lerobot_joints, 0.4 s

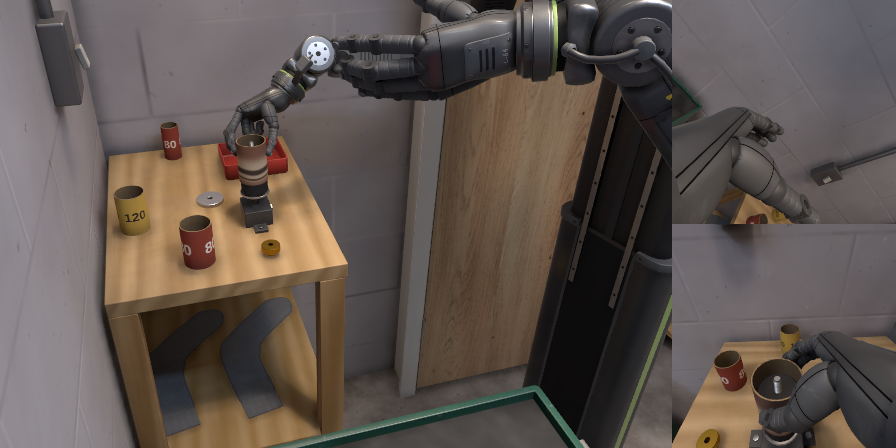R joints -22 20 29 107 54 -49 21, 413 -397 999, 39 54 -75, 81 -59 0, 45, tips 12 10 104, 20 68 105, 5 68 105, -8 34 49, -18 33 44. L joints 17 26 -13 134 48 -57 102, 477 57 1325, 17 -99 2, -95 -16 28, 81, tips 13 10 103, 18 -89 104, 3 -89 105, -11 -90 102, -24 -88 86. Torso joints 933. Base. Camera 811 509 1474, -45 -71 -54, -85 53 0
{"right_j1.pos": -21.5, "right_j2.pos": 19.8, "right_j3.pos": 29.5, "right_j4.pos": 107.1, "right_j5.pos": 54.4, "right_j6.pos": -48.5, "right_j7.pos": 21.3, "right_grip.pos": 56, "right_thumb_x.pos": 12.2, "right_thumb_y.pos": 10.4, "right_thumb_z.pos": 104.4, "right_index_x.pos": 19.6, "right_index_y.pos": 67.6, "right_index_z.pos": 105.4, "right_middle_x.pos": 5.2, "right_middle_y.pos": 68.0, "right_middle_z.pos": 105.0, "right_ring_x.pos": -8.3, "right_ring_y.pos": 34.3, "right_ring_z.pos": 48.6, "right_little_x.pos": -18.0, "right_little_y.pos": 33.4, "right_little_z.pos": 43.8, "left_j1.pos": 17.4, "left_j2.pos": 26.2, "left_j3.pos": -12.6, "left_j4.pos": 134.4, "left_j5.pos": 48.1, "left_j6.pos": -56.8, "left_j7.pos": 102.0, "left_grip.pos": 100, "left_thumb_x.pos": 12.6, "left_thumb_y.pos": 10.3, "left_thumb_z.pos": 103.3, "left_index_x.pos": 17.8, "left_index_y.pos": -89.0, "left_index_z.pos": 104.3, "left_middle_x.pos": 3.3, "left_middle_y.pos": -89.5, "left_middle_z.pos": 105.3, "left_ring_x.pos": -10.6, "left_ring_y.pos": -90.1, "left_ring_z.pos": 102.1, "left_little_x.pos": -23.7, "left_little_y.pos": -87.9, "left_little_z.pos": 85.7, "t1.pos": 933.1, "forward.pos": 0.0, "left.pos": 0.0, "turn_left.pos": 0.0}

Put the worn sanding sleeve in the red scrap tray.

{"right_j1.pos": -21.7, "right_j2.pos": 23.2, "right_j3.pos": 34.8, "right_j4.pos": 118.6, "right_j5.pos": 52.8, "right_j6.pos": -59.2, "right_j7.pos": 32.4, "right_grip.pos": 37, "right_thumb_x.pos": 12.7, "right_thumb_y.pos": 23.3, "right_thumb_z.pos": 103.2, "right_index_x.pos": 19.6, "right_index_y.pos": 61.5, "right_index_z.pos": 104.4, "right_middle_x.pos": 5.1, "right_middle_y.pos": 61.9, "right_middle_z.pos": 104.0, "right_ring_x.pos": -8.3, "right_ring_y.pos": 34.9, "right_ring_z.pos": 48.0, "right_little_x.pos": -17.9, "right_little_y.pos": 33.8, "right_little_z.pos": 43.1, "left_j1.pos": 17.4, "left_j2.pos": 26.2, "left_j3.pos": -12.6, "left_j4.pos": 134.4, "left_j5.pos": 48.1, "left_j6.pos": -56.8, "left_j7.pos": 102.1, "left_grip.pos": 100, "left_thumb_x.pos": 12.6, "left_thumb_y.pos": 10.3, "left_thumb_z.pos": 103.3, "left_index_x.pos": 17.8, "left_index_y.pos": -89.0, "left_index_z.pos": 104.3, "left_middle_x.pos": 3.3, "left_middle_y.pos": -89.5, "left_middle_z.pos": 105.3, "left_ring_x.pos": -10.6, "left_ring_y.pos": -90.1, "left_ring_z.pos": 102.1, "left_little_x.pos": -23.7, "left_little_y.pos": -87.9, "left_little_z.pos": 85.8, "t1.pos": 933.1, "forward.pos": 0.0, "left.pos": 0.0, "turn_left.pos": 0.0}
